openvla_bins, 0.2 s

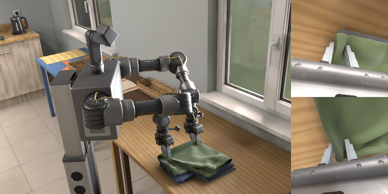R 114 313 1719, 15 94 31, 53 19 -83, 29. L 284 255 1806, 20 90 40, 54 24 -81, 29. Base. Camera 1836, -8 -90 -43

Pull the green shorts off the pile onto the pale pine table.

129 127 125 143 123 136 57 130 128 125 138 125 134 52 128 128 128
